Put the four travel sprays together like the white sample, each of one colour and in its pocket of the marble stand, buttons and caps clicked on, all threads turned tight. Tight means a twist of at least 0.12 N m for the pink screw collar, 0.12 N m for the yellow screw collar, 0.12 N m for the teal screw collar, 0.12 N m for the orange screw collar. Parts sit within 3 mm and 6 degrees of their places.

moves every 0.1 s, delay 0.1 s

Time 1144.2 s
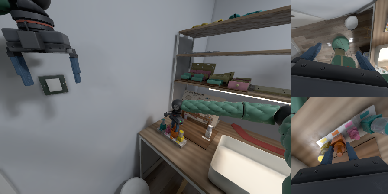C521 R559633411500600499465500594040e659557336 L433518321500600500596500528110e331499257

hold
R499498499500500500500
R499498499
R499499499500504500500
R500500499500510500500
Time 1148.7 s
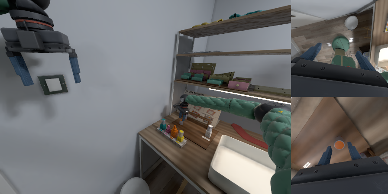C521 R590639457500600500482500598050e648559346 L433517321500600500596500528110e331499257

R499517498
R499513499
R499507499
hold
hold
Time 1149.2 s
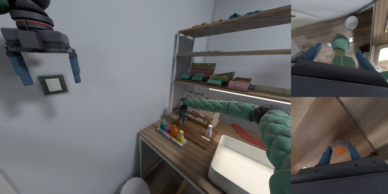C521 R590647457500600500483500598050e648562347 L433517321500600500596500528110e331499257

R499497498500500500478
hold
hold
R500498499
hold
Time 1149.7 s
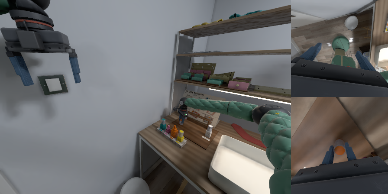C521 R590647457500600500483500598033e648562347 L433517321500600500596500528110e331499257

hold
R499498499501500500494
R499496498
R497486495500500500500
R493474489499500502500
R484466474499500505500e510491490
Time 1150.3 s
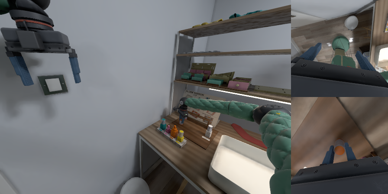C521 R589645456500600500482500598033e648562346 L433518321500600500596500528110e331499257

R476464459499501508500e516492485
R470463451498501510500e520494479
R468464449497501511500e519497479
R468465449497500511500e516499482
R468466449498500511500e514498483
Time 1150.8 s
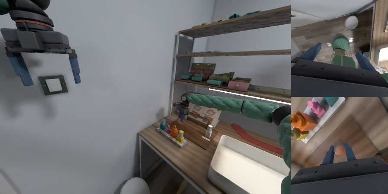C521 R577627437486599498484499599032e659558335 L433518321500600500596500528110e331499257

R468468450498501511500
R470472453498501510500
R478484466498500508500
R488499480
R494504491499500502500
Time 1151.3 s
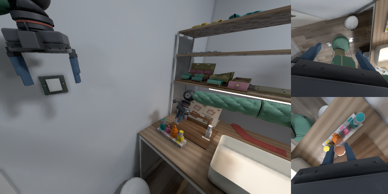C521 R563613414469595496485499599032e668557325 L433517321500600500596500528110e331499258

R498502497
R499500499
hold
hold
hold
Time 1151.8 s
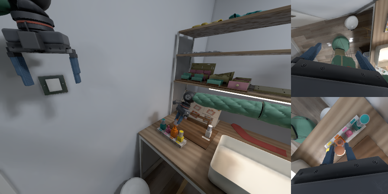C521 R561615411467594495485500599032e668558324 L433518321500600500596500528110e331499257

hold
hold
R499505498
R498511498
R499514498500500501500
R499513498
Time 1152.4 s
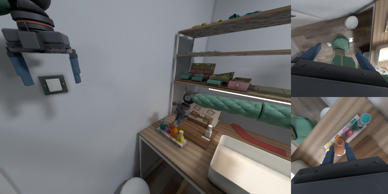C521 R561618411467594495485500599032e668559324 L433518321500600500596500528110e331499257

R500509499500500500500
R499503499
R498500498
R497499498
R497498498
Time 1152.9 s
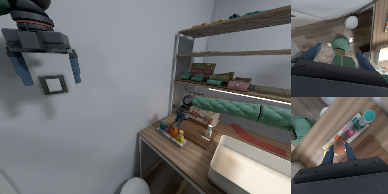C521 R561622411467594495485500599035e668560324 L433518321500600500596500528110e331499257

R497499499
R497500499500500498500
R497500499500500496500
R496502498502500491500e489493514
R495504498503500487500
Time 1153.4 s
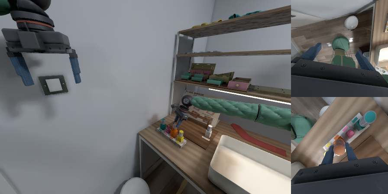C521 R560622411470595495485501599036e667560326 L433518321500600500596500528110e331499258

R495505499503500483500
R496505499502500483500
R497500499502500489500
hold
hold
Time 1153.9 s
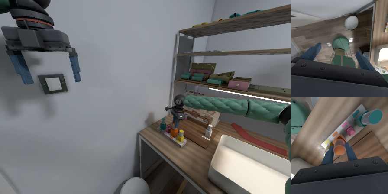C521 R559624411494600499485501599036e661555333 L433517321500600500596500528110e331499257

hold
hold
hold
hold
R499498499
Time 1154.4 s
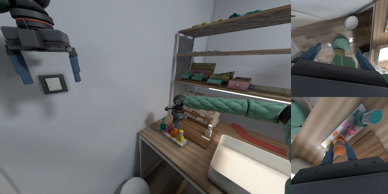C521 R558624411494600499485500599036e661555334 L433517321500600500596500528110e331499257

hold
hold
R499504499501500497500
R499511499501500495500
R499515498500500496500
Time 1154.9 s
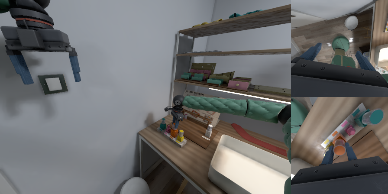C521 R558625411497600500485500599036e660555334 L433517321500600500596500528110e331499257

R499515499500500498500
R499516499
hold
hold
R499510499
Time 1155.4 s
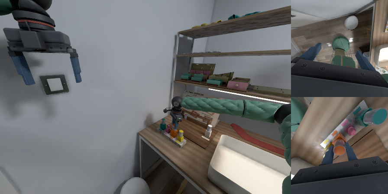C520 R558626412500600500485500599036e659556338 L433517322500600500596500528110e331499259

R499505499
R499500499
R499496498
R498495498
R498495498
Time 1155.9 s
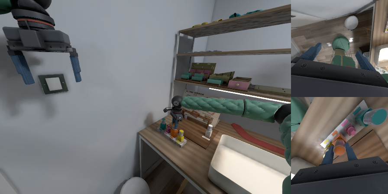C521 R558626411500600499485501599036e659555336 L433517322500600500596500528110e331499258

hold
hold
hold
hold
R499500499
R499501499500500501510
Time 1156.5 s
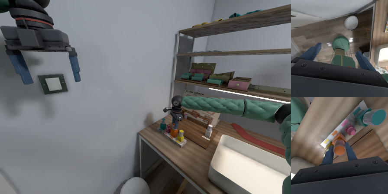C521 R558625411501600500485501599036e659555336 L433517321500600500596500528110e331499257

R499501499500500501509
hold
hold
hold
hold
hold
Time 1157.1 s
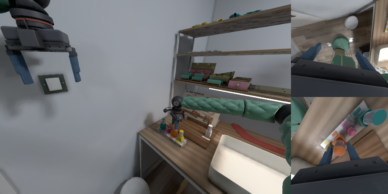C521 R558626411500600499485501599045e659555336 L433517321500600500596500528110e331498257

hold
R500498498
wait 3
R512496500e503499497
R525494504501499499500e507498492
R533492513502493493500e502497498
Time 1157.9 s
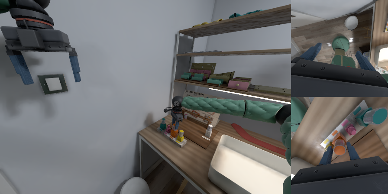C521 R560626411500600499485501599045e660556334 L433517321500600500596500528110e331499257

R535492522504486485494e494495507
R533498530506480479500e487495515
R532505536509477476500e486496516
R532509539511475476500e487497514
R533509540514474476500
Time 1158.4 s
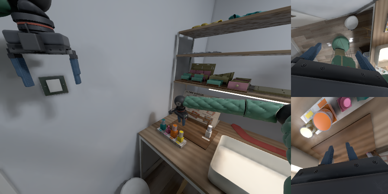C521 R578627424525596511459500591039e659555335 L433518321500600500596500528110e331499257

R532508540516475478500
R530507540518475479500
R529508541521475481500
R527507541522475483500
R525507541523475485500e509511490
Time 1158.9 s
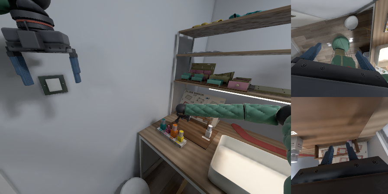C521 R595631446544572554423500563039e660556334 L433517321500600500596500528110e331499257

R524507540524475487500e508512491
R522507537524476490500e507515492
R520509534523477492500e504517495 Le500502505
R512513524516484495500
R506517516509491498500
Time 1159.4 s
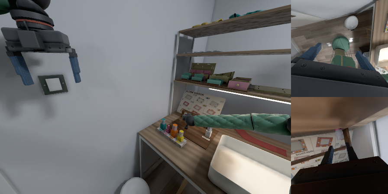C521 R607636467524534591403500525039e666563328 L433517321500600500596500528110e331499257

R502516513504496499500
R501511512
R500506507
R500500502
R500498499
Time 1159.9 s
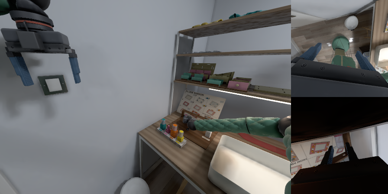C521 R610644475517526595402500517039e663567331 L433518321500600500596500528110e331499257

R500498499
hold
hold
hold
hold
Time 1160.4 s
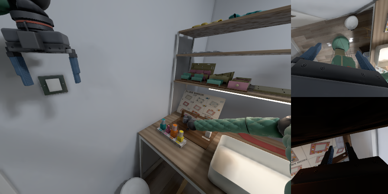C521 R610645475517526595402500517039e663567331 L433518321500600500596500528110e330499257

R500499507
R501501515
R501501517
R502501514
R502499512
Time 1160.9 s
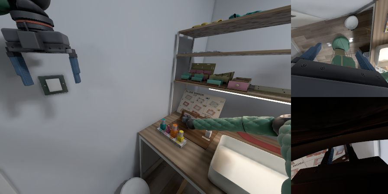C521 R610646480517526595402500517039e660568335 L433518321500600500596500528110e331499257

R502498511
R501497506
hold
hold
R499497499500500500487
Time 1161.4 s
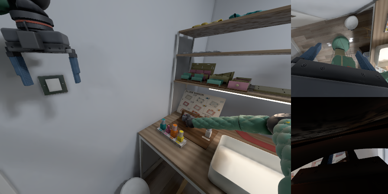C521 R611646485517526595402500517039e658569337 L433518321500600500596500528110e331499257

hold
hold
R500498498
hold
R500498499500500500495
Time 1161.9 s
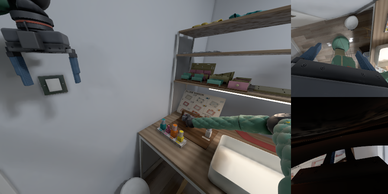C521 R611646485517526595402500517029e658569337 L433518321500600500596500528110e331499257

R499498499
Re494498506
hold
hold
R497496485500501500500
R494494472500503500500
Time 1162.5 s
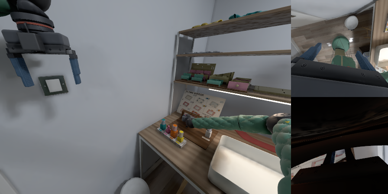C521 R611647485517526595402500518029e657568337 L433518321500600500596500528110e330499257

R492493466501508500500
R489496468501513500500
R491501477500512500500
R495503489500507500500
R498502496
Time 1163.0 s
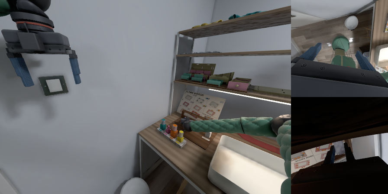C521 R607646471532526591406500533029e660569335 L433518321500600500596500528110e330499257

hold
hold
hold
R499498499500500500515
R499498499
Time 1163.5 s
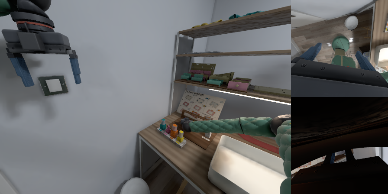C521 R607647470533526591406500534029e659569335 L433518321500600500596500528110e331499257

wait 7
R499497499
hold
hold
hold
R500484499e498493503
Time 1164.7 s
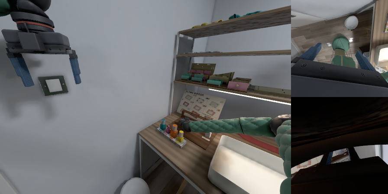C521 R607647470533526591406500534044e660569335 L433518321500600500596500528110e331499257

R500471499499501500500
R501467499492506503500
R503473499484511507500
R503484499478515511500
R503495498474517514500
